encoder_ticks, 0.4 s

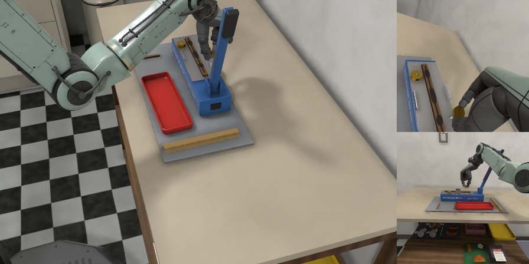R joints -19 19 95 11 -81 -18, 628 246 127, -2 -2 -100, 79 61 -3, 10, tips 19 35 148, 21 75 150, 9 54 76, -13 52 67. Torso joints 711. Camera 263 -754 838, 22 69 -69, 95 -31 -1
1835,2264,3134,2175,1128,1848,10,19,35,148,21,75,150,9,54,76,-13,52,67,711

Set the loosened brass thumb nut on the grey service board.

1735,2219,3209,2034,1118,2072,0,20,49,145,23,62,146,9,53,77,-13,52,67,711
